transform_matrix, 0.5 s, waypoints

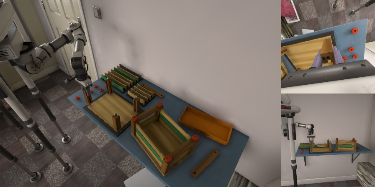R 511 -166 141, -1 -1 -100, -49 87 0, 31. Base. Camera 581 -984 873, 24 67 -70, 94 -33 1
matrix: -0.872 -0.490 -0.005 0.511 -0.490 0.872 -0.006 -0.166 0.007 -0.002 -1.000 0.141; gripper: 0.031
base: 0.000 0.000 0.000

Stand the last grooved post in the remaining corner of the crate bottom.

matrix: -0.872 -0.490 -0.004 0.511 -0.490 0.872 -0.007 -0.166 0.007 -0.004 -1.000 0.099; gripper: 0.000
